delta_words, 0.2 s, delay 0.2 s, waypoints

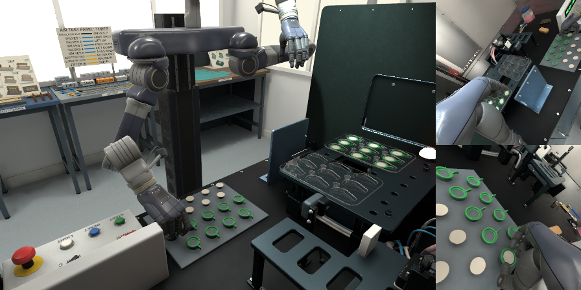R -119 501 510, 0 100 0, 87 0 -50, 16, tips 17 24 107, 17 68 108, 6 44 71, -10 40 63, -21 39 57. L 244 148 965, 0 100 0, -16 0 99, 96, tips 15 12 123, 21 -106 124, 4 -106 125, -13 -107 122, -28 -104 102. Base. Camera 1323, 0 44 90, 100 0 0

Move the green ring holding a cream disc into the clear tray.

R right 49 up 49 away 23 cw 1 close 15t501507498i501492497m500500495r500500495l500500497 L right 0 tipaway 0 B500500500
